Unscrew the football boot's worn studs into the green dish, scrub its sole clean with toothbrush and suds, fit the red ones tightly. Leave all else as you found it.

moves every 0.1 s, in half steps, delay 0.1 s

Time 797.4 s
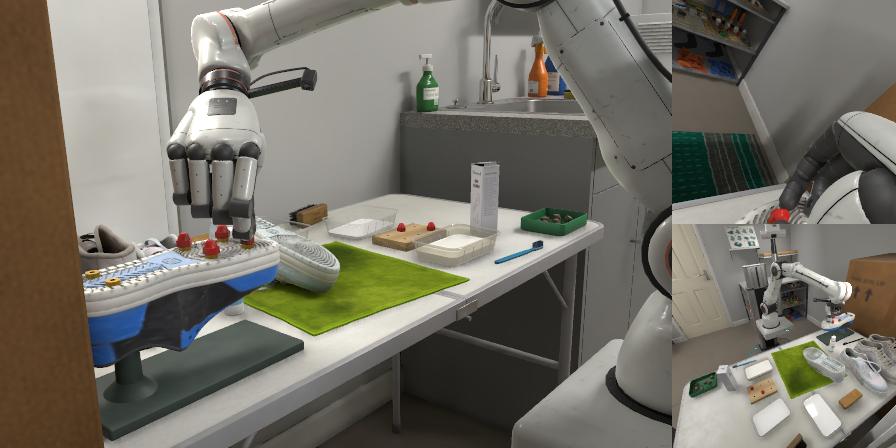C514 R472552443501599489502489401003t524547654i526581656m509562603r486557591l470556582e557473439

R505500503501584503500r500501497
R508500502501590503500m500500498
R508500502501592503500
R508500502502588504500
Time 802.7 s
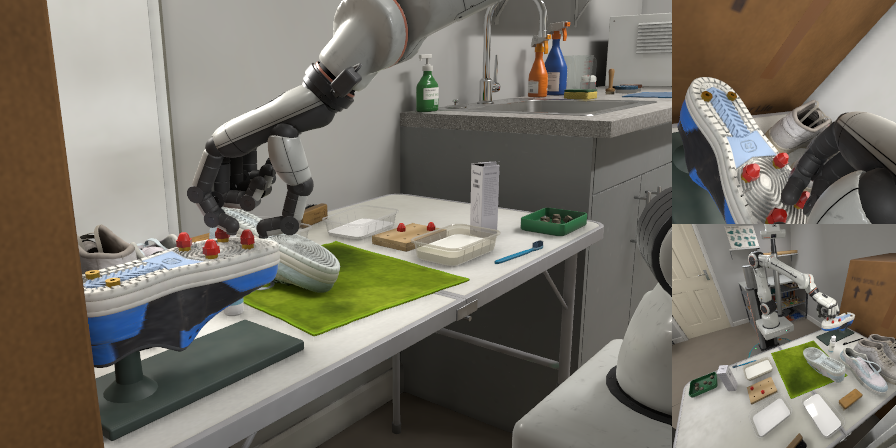C514 R473550444488599503402488514008t525545654i525588657m509561605r486558593l470555585e609461416

R500498500500468500500
R500498500498462499500
R499498502497456501500
R499498502497448501500
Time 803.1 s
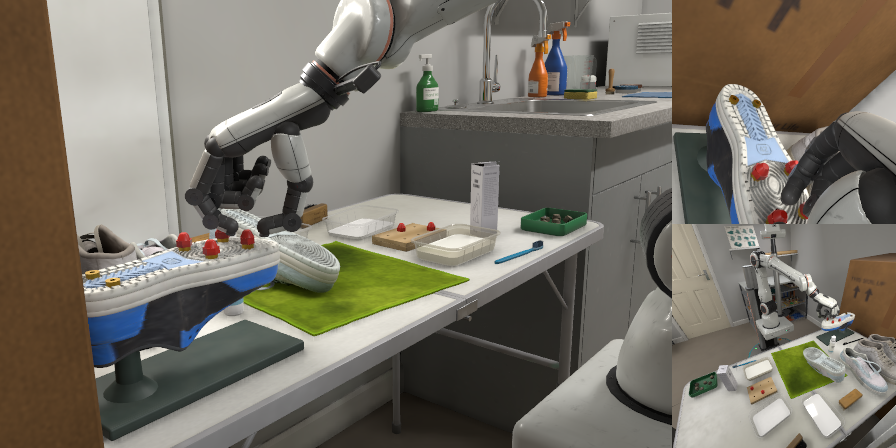C514 R473550444488599500401489490008t525545654i525588657m509561605r486558593l470555585e605460417

R499500502498440499500
R499500502498432499500
R500500500498422499500
R500500500498414499500
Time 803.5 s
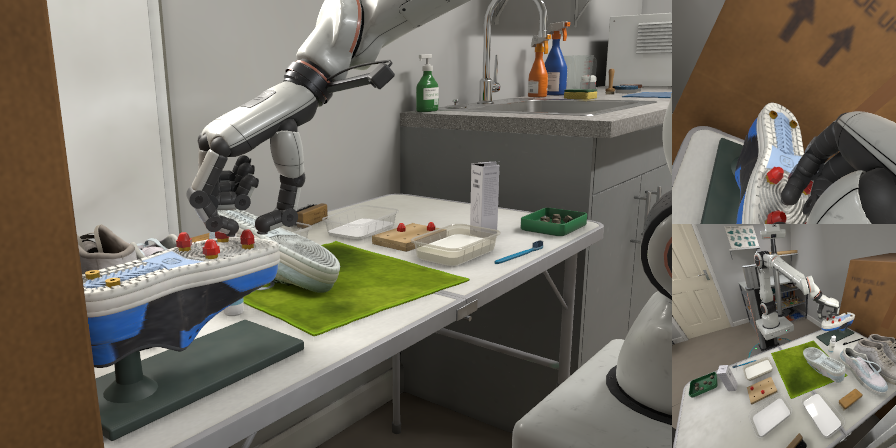C514 R472550444490599495419488442008t525545654i525588657m509561605r486558593l470555585e588461426

R500504500498408496500
R500508500498406496500
R501510498498410496500
R501510498499422494500
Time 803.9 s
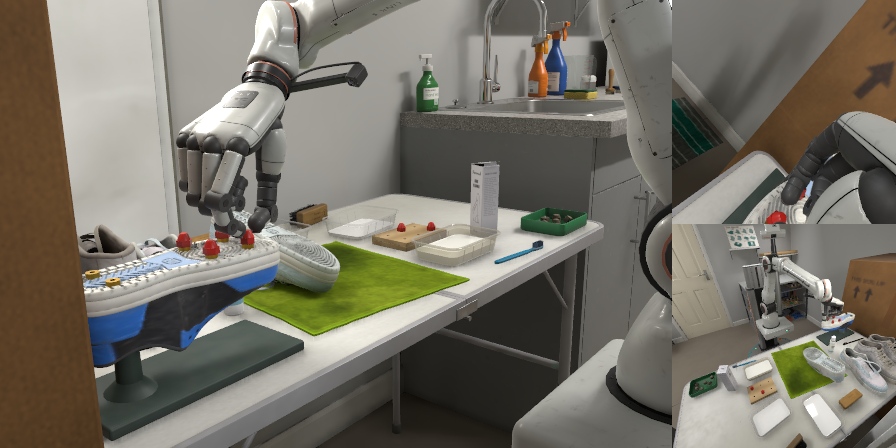C514 R472550443494599490467489406008t525545654i525588657m509561605r486558593l470555585e570466435

R501506498500446493500
R501504498500474496500
R504500500500494496500
hold
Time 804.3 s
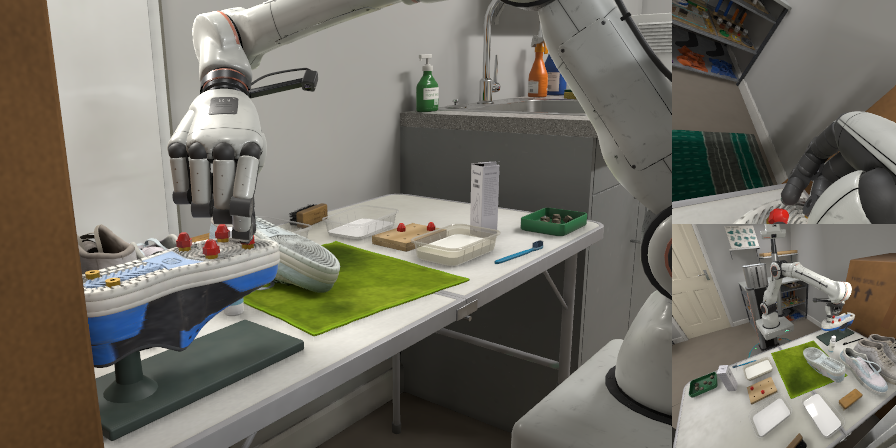C514 R472552443499599489507489401008t525545654i525588657m509561605r486558593l470555585e557474439

hold
R502500501t499505500i500495500
hold
Rt500504500i501495500
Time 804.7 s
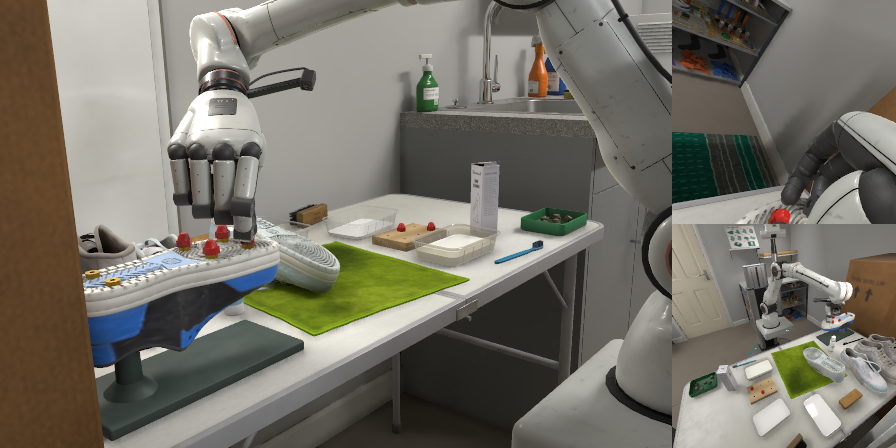C514 R472552443501599489507488401006t525547654i525587657m509561605r486558593l470555585e556474440

Rt500498500i501494500
Ri500498500
Rt500503499i500497498m500500499l500500499
Rt500504498i500497497m500500496r500500497l500501497
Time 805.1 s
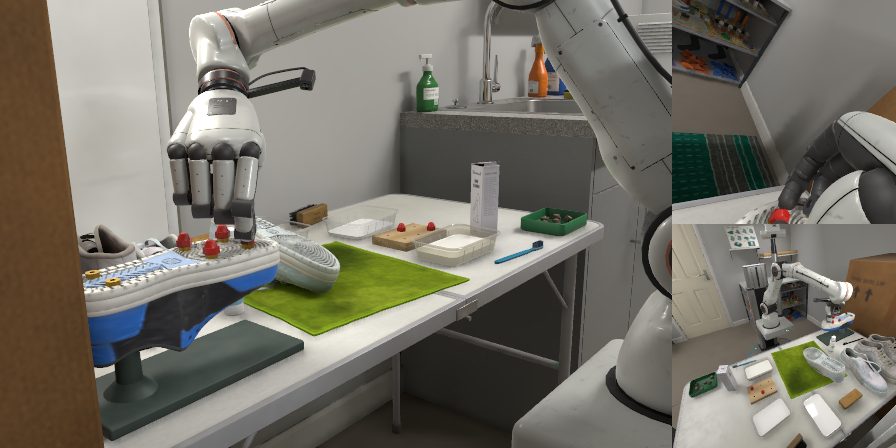C514 R472552443501599488507488401004t524547655i526582658m509561605r486558593l470555585e556474440

Rt501505499i501496498m500500496r500500496l501500496
R503498499500516500500m500500496r500500496l501501496
R503500502502544501500m500500497r500501497
R505500503501568503500t500505498l500501498
